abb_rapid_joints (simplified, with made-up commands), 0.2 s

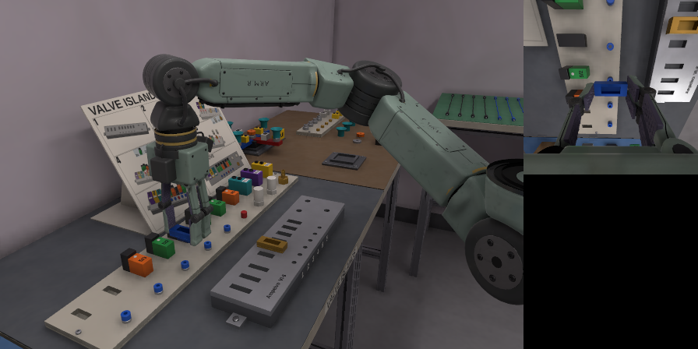R joints 42 114 -81 95 -65 96 146, 720 84 95, 1 0 -100, -100 0 -1, 51. Torso joints 576. Base. Camera 333 535 425, 43 -82 -38, -89 -46 -2
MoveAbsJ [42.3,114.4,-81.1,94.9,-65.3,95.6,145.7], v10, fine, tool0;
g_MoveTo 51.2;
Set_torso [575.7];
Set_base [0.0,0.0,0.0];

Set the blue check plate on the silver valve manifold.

MoveAbsJ [51.1,113.9,-77.9,101.9,-64.1,96.0,144.7], v300, fine, tool0;
g_MoveTo 41.6;
